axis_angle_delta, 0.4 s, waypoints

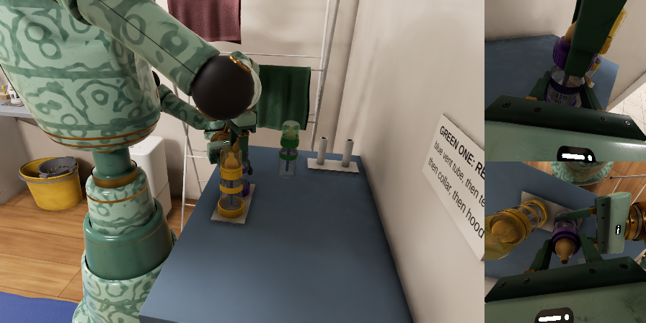R 339 -141 129, -1 -1 -100, -14 99 -1, 52. L 339 -144 69, 13 -97 -22, -99 -14 0, 53. Base. Camera 166 -850 502, 22 85 -48, 97 -24 2

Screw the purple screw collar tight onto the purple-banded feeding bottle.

right position: 0.2 0.0 0.0; rotation: -0.17 -0.21 -0.96 1.5; gripper: 6.3
left rotation: 0.21 0.13 0.97 1.1; gripper: 7.2
base: 0.0 0.0 0.0
